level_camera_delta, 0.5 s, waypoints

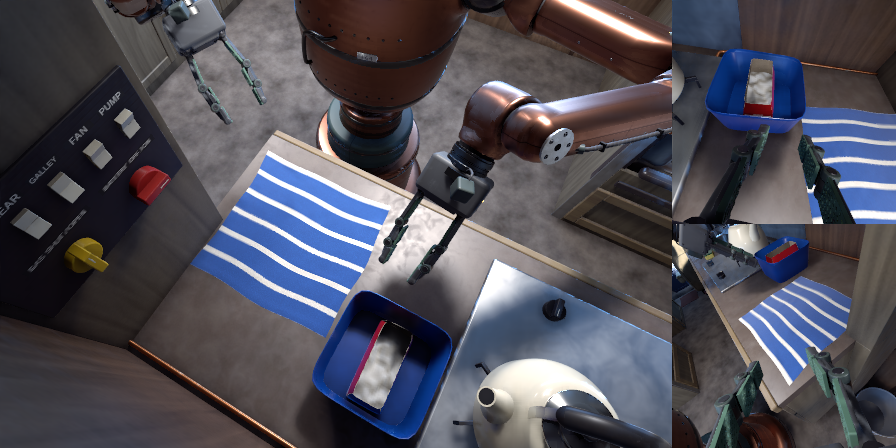R -183 612 533, 47 65 -60, -81 5 -58, 66. L 113 629 219, -43 71 -56, -77 2 63, 46. Camera 758, 0 91 41, 100 0 0

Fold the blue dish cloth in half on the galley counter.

R534561525524565511460 L529543648509524494480
